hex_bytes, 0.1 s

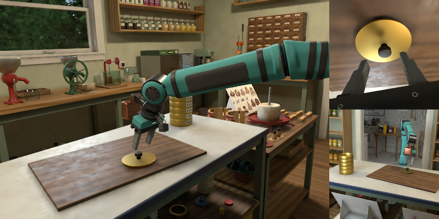R -93 334 886, -30 91 28, -67 1 -74, 55. Camera 1283, -1 23 97, 100 4 0

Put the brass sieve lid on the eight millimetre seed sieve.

7FE8087F98028077F4801
